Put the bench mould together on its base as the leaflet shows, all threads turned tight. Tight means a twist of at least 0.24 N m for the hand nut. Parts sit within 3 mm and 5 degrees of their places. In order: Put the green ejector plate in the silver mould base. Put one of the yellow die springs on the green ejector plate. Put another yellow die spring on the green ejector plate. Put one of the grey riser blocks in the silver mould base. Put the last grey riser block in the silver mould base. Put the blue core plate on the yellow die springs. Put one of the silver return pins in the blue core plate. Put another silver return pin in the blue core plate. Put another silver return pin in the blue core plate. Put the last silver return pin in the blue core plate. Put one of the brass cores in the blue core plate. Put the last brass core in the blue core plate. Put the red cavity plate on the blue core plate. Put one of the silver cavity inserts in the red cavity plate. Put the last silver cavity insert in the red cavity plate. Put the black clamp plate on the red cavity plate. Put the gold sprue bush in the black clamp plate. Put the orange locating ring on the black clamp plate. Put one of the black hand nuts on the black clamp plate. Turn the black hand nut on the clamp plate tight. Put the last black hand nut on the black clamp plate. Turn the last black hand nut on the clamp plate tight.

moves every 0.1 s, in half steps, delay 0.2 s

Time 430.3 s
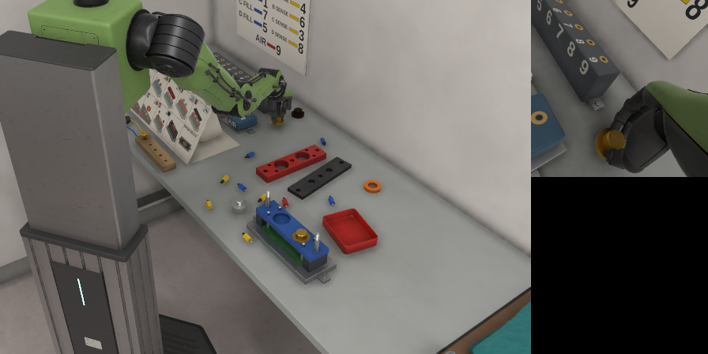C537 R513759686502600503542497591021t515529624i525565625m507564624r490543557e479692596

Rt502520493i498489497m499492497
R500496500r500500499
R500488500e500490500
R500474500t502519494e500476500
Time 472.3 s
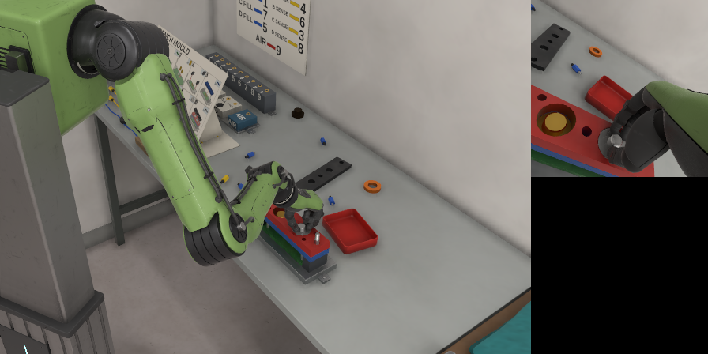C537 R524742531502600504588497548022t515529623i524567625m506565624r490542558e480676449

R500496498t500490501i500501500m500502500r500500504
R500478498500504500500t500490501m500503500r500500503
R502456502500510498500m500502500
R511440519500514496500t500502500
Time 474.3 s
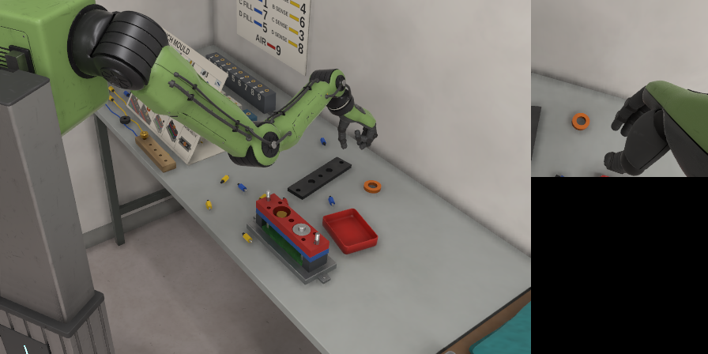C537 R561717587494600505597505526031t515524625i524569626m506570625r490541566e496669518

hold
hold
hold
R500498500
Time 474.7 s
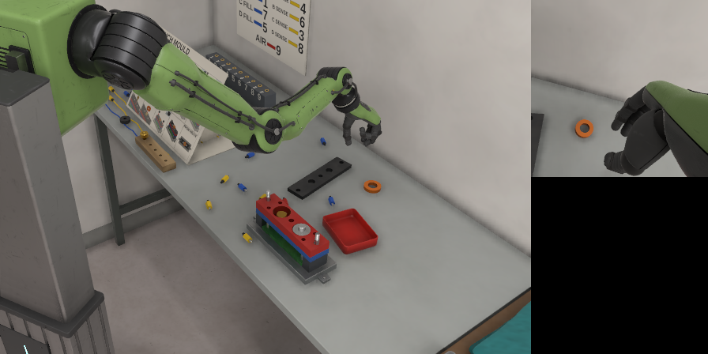C537 R562717588493600505596505526031t515524625i524569626m506570625r490541566e496667520

B503500505
B509500514
B516500526
R500504508 B522501536
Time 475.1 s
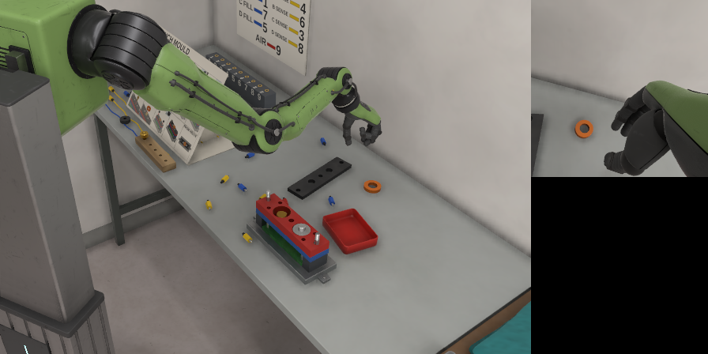C537 R561717592493600506596505528031t515524625i524569626m506570625r490541566e497667523

R498504508 B528501546
B534502553
R498500502 B539502560
B542503566
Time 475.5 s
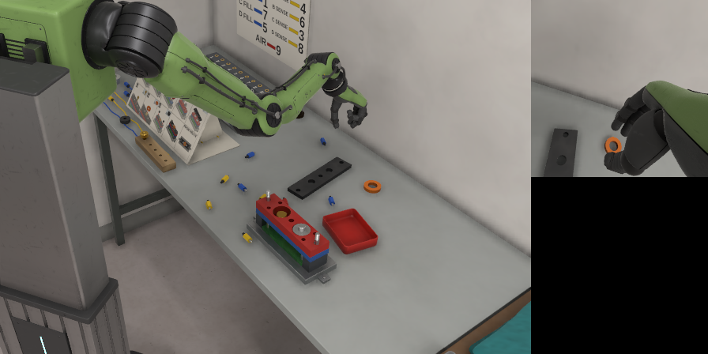C537 R550717624493600505591505540031t515524625i524569626m506570625r490541566e495667547

B545503571
B548503575
B550504577
B550504580
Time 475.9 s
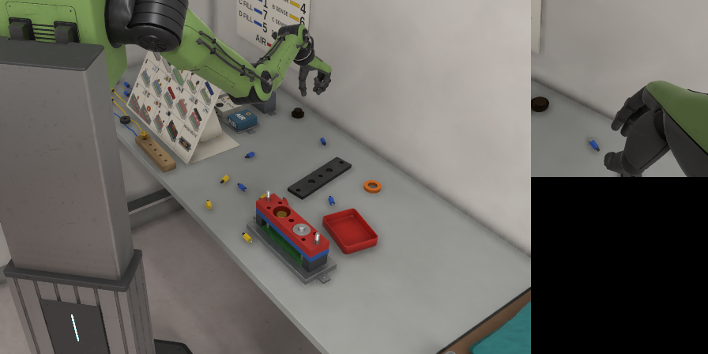C537 R528717666492600503582505556031t515524625i524569626m506570625r490541566e487667585

B550504578
B549504576
B548504574
B545503570
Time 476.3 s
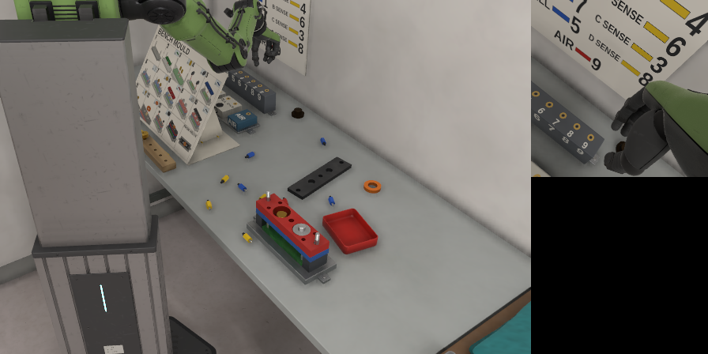C537 R488717713491600501566505575031t515524625i524569626m506570625r490541566e468667625

B542503563
B537502558
B532502550
B526502541
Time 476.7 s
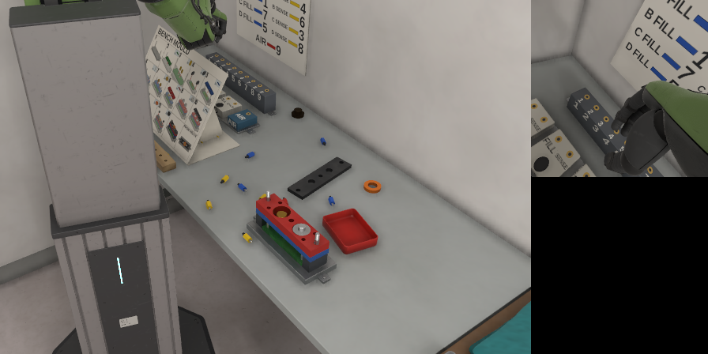C537 R445717746491600499549505587031t515524625i524569626m506570625r490541566e445667653

R501498496 B521501532
R503498497 B515501521
B508501513
R503498497
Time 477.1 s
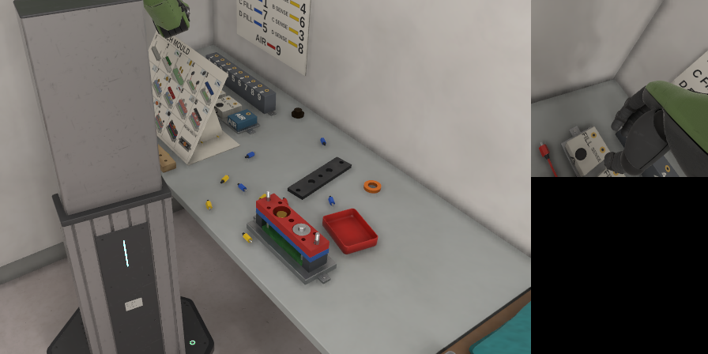C537 R417717760492600498538505592031t515524625i524569626m506570625r490541566e431667666

hold
hold
hold
hold
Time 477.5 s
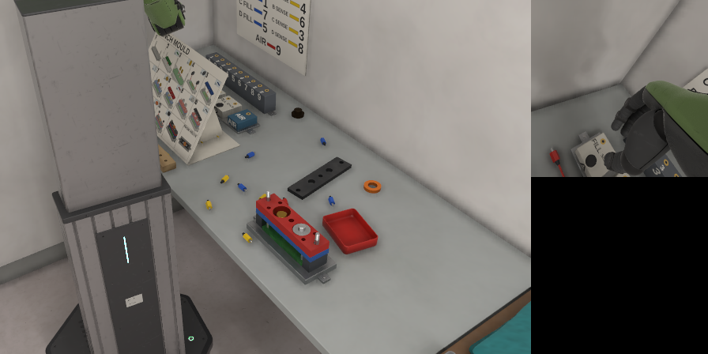C537 R417717760492600498538505592031t515524625i524569626m506570625r490541566e431667667

hold
hold
hold
R485488497502494499500 B500500500
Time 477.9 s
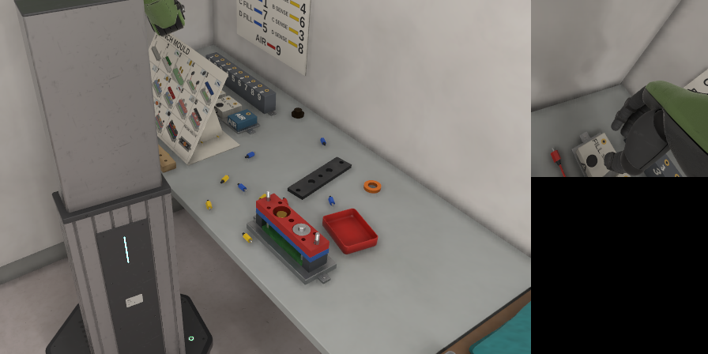C537 R416717760492600498538505592031t515524625i524569626m506570625r490541566e431667667

R463480497502486499500
R444484495502480499500
R428490492503474497500
R421498490503468497500
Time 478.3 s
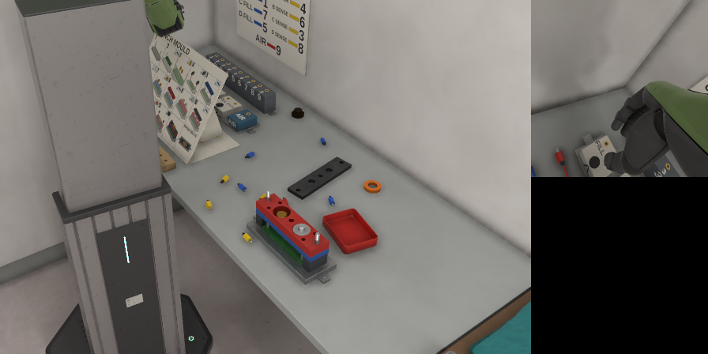C537 R409714760493600498529504596031t515524625i524569626m506570625r490541566e428668666

R419502490505466496500
R414504491506466498500
R413506492503468497500
R411508491503468497500
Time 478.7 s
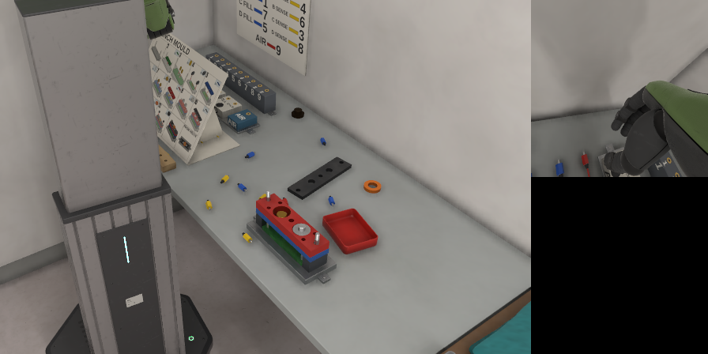C537 R394714758495600500508500600031t515524625i524569626m506570625r490541566e420670664

R411508491506468498500
R417510489505470496500
R427510491503474497500
R442510494503480497500
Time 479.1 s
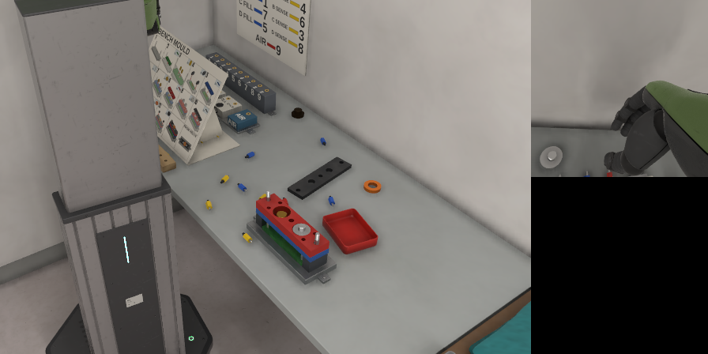C537 R373716756498600502481497598031t515524625i524569626m506570625r490541566e410669664

R459510495502486499500
R479504497
R493500498501498502500
R499500498
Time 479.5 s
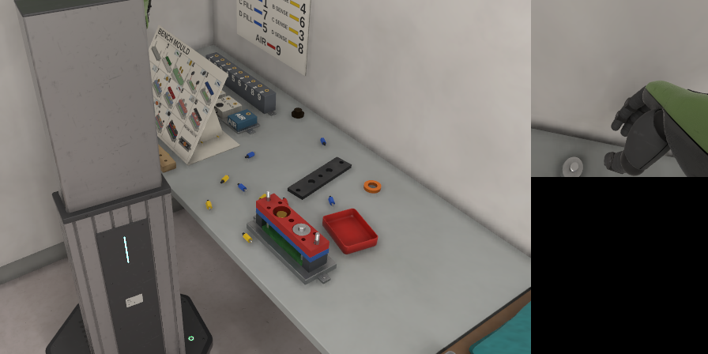C537 R365718755499600504470496595031t515524625i524569626m506570625r490541566e405667664

hold
hold
hold
R500504500
R500512500e500512500
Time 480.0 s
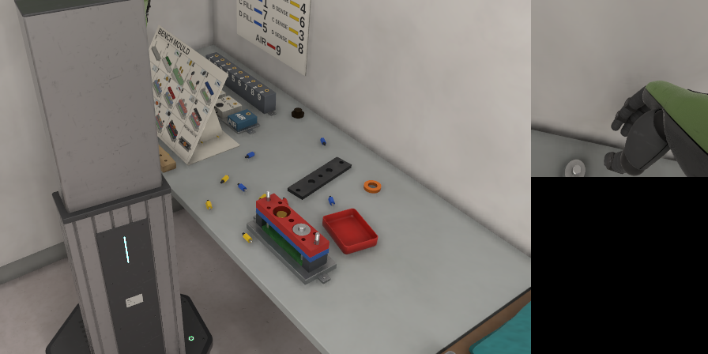C537 R364718755498600504470496595031t515524625i524569626m506570625r490541566e405667664

R500526500e500528500
R500540500e500538500
R500550500e498540501
R500548500e498540501
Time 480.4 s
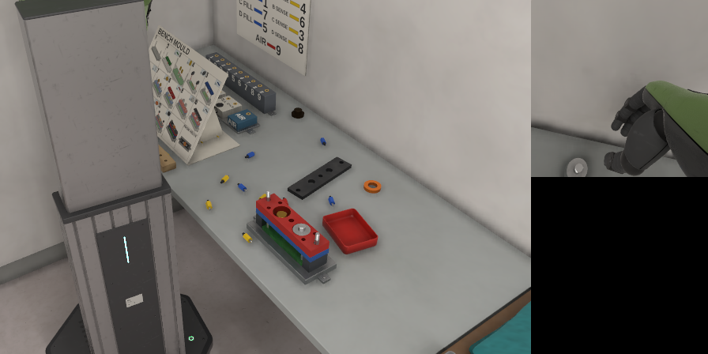C537 R364725755498600504470496595031t515524625i524569626m506570625r490541566e405672664

R500542500e500540500
R500538500e500540500
R500538500e500540500
R500540500e500540500
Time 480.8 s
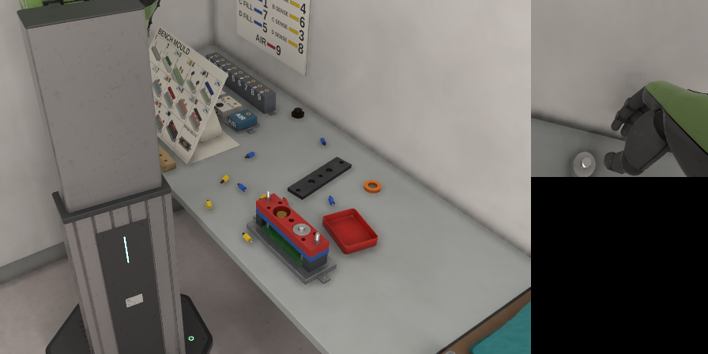C537 R364734755498600504470496595031t515524625i524569626m506570625r490541566e404681664

R500538500e500540500
R500538500e500540500
R500540500e500540500
R500540500e500540500
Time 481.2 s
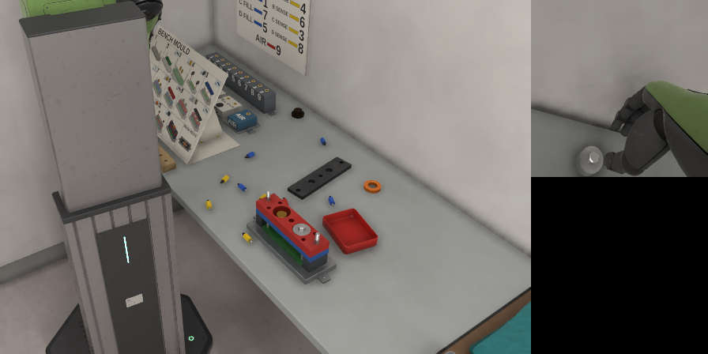C537 R364743755498600504470496595031t515524625i524569626m506570625r490541566e404690664

R500538500e500540500
R500530500e500540500
R500516500e500532500
R500504500
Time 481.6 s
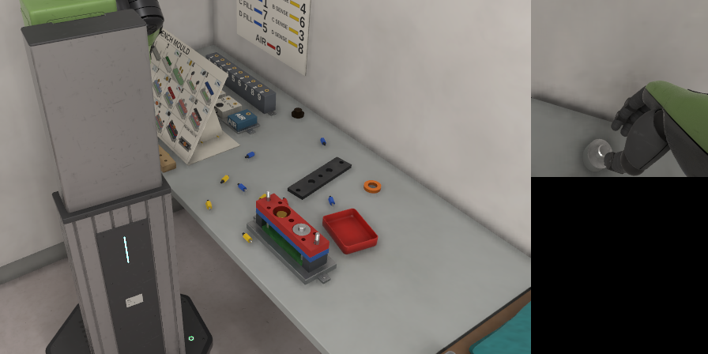C537 R364750755498600504470496595031t515524625i524569626m506570625r490541566e405698664

hold
hold
hold
hold
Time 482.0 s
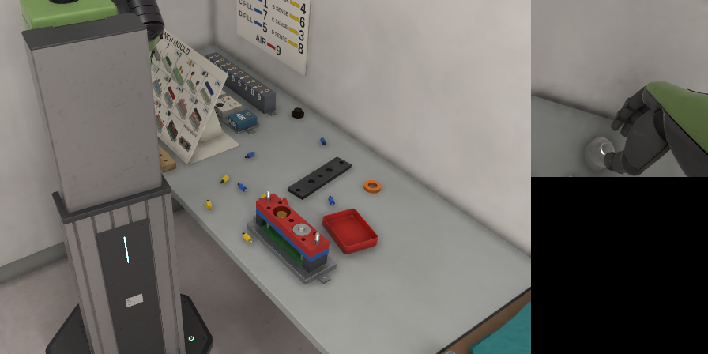C537 R364751755498600504470496595031t515524625i524569626m506570625r490541566e405700664

R501516502
R501530504
R501534504
R500530503
R500526500
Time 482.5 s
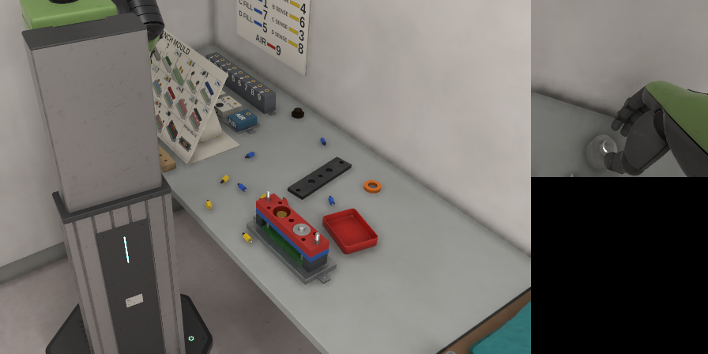C537 R364756756498600504470496595031t515524625i524569626m506570625r490541566e404699665

R502520499
hold
R500502500
Rt500504500i500494500m500496500
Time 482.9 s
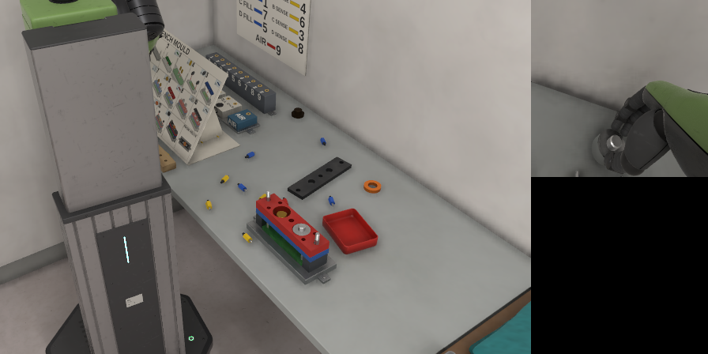C537 R364760756498600504470496595030t515524625i524569626m506569625r490541566e403698666

Rt500512500i500487500m500488500
Rt500512500i500490500m500488500
Rt500502499i499497498m500501499
Rt501508496i498494496m500503498r500500498
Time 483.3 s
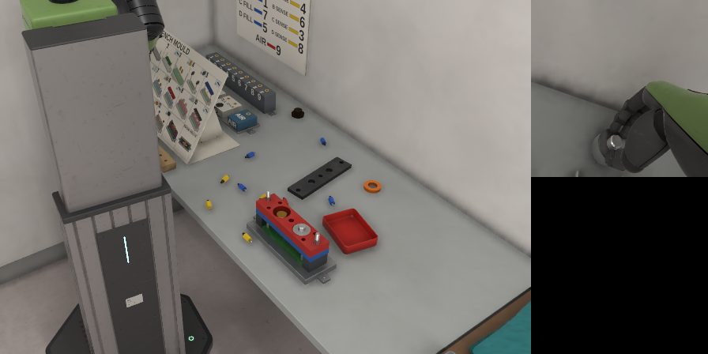C537 R364760756498600504470496595019t515528626i525565628m506559626r490541566e403698666

Rt501514495i498491496m500500498r500500497
Rt502516495i498489497m500496498
Rr500500497
Rr500500497
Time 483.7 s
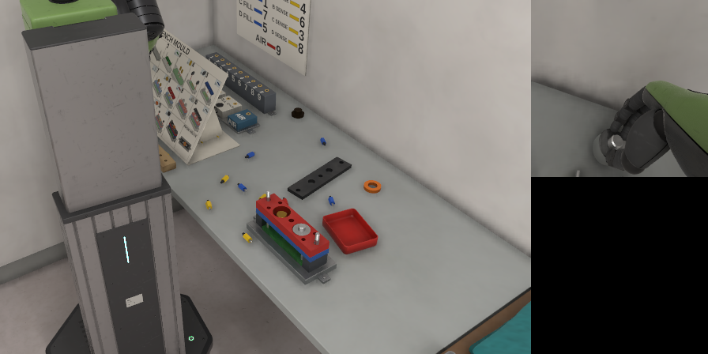C537 R364760755498600504470496595020t515528624i524567626m506561623r490541563e403698666

Rt502513496i499490497m499500500
Rt502515496i499489497m500499500r500500497
hold
Rr500501497
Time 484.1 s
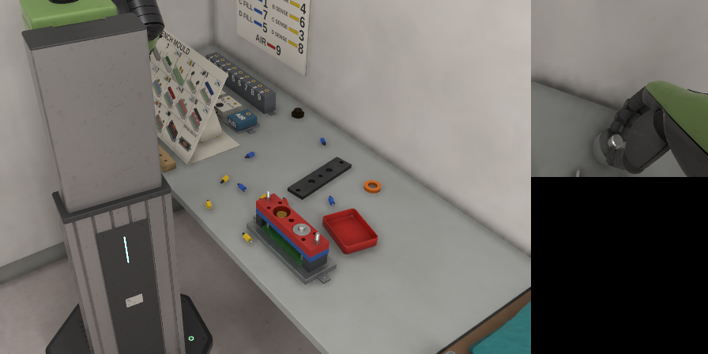C537 R364760755498600504470496595020t515529624i524567626m506561623r490541560e403698666

R500500500
hold
Rr500501498
hold
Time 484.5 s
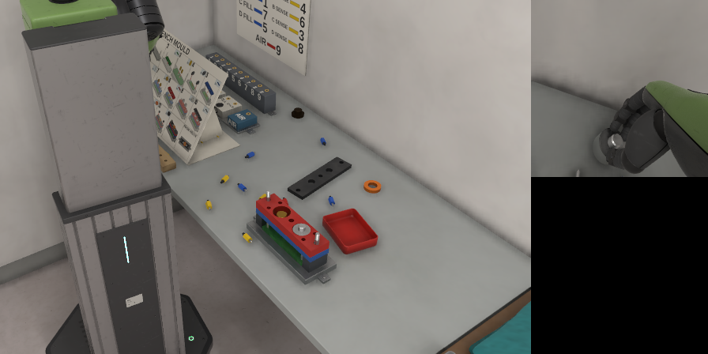C537 R364760755498600504470496595020t515529624i525567626m506561623r490542556e404698665

hold
Rt502513496i498489497m500500499r500500501
Rt501506498i498495498m500503500r500499504
Rt501498500i499500499m500507502r500499505
Rt500495500i499502499m500508502r500499505
Rt500495501r500499506
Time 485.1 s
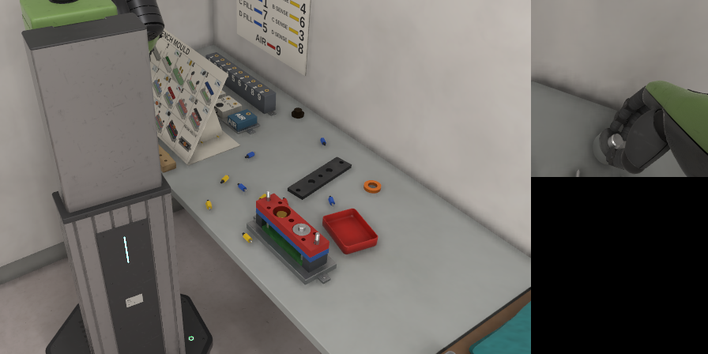C537 R364760756498600504470496595023t515528624i524568626m506565624r490541560e404698665

Rt500495501i500502500r500499505
Rt500496501r500499504
R500500503499500498500
Rt500499500
